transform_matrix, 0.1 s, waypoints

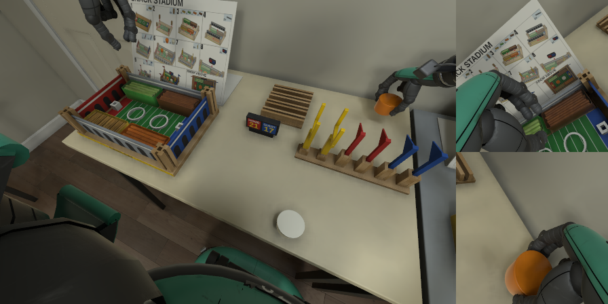R 701 -177 67, 0 1 -100, 86 50 0, 44, tips 15 15 124, 24 74 125, 7 74 125, -10 40 61, -21 40 55. L 401 420 293, -2 -2 -100, -100 0 2, 22, tips 15 -28 124, 24 -65 126, 6 -65 126, -10 -40 66, -21 -39 59. Base. Head 26 48. Camera 133 35 461, 48 29 -82, 43 -90 -7
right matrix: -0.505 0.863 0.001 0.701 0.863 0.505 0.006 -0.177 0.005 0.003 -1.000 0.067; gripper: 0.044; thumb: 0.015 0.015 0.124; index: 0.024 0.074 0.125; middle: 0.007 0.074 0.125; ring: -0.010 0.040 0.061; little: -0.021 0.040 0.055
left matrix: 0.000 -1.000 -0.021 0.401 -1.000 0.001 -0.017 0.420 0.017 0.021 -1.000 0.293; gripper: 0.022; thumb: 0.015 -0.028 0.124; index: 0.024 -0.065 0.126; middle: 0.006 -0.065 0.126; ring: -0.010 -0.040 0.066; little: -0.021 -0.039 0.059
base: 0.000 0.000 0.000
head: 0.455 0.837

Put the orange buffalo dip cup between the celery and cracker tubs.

right matrix: -0.505 0.863 0.005 0.699 0.863 0.505 0.010 -0.177 0.006 0.010 -1.000 0.142; gripper: 0.030; thumb: 0.016 0.030 0.122; index: 0.023 0.066 0.124; middle: 0.006 0.066 0.123; ring: -0.010 0.041 0.057; little: -0.021 0.040 0.052
left matrix: 0.008 -1.000 -0.021 0.401 -1.000 -0.008 -0.017 0.420 0.017 0.021 -1.000 0.291; middle: 0.006 -0.065 0.125; ring: -0.011 -0.040 0.066
